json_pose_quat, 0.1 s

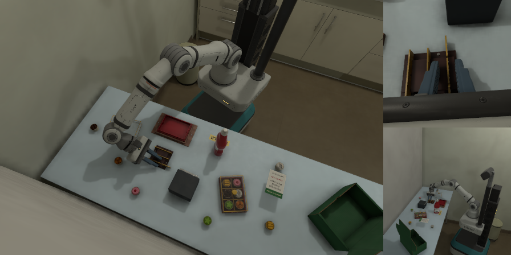R 692 97 722, -24 73 -64, 95 31 -1, 23. Base. Camera 842 389 1618, -37 -28 -88, -65 76 3
{"arm": {"position": [0.692, 0.097, 0.722], "rotation": [0.345, -0.534, -0.732, -0.245], "gripper": 0.023}, "base": [0.000, 0.000, 0.000]}

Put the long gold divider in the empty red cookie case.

{"arm": {"gripper": 0.000}}
